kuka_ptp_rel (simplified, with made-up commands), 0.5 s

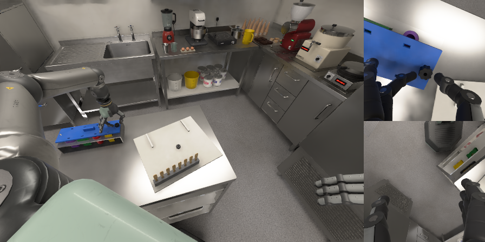R joints -17 129 29 136 -65 30 68, 378 -303 367, 0 0 -100, 0 100 0, 126, tips 0 -75 145, 23 74 147, 0 74 147, -23 74 147. L joints 91 70 -117 65 -67 11 -128, 472 630 116, -1 0 -100, 81 -58 -1, 31, tips 0 27 144, 23 -86 141, 0 -22 146, -23 -87 141. Torso joints 927. Base. Head 25 47. Camera 127 36 753, 61 29 -74, 43 -90 0

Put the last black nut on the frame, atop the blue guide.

R: PTP_REL {A1 -0.13, A2 0.10, A3 0.03, A4 -0.13, A5 0.05, A6 0.01, A7 -0.03}
L: PTP_REL {A1 -0.67, A2 0.37, A3 8.21, A4 14.70, A5 -5.45, A6 -6.98, A7 42.03}
L: GRIP(37.8)
L: SET_thumb({thumb_x 0.0, thumb_y 2.5, thumb_z 0.2})
L: SET_index({index_x 0.0, index_y -7.0, index_z -5.1})
L: SET_middle({middle_x 0.0, middle_y -3.5, middle_z 1.0})
L: SET_ring({ring_x 0.0, ring_y -8.0, ring_z -6.5})
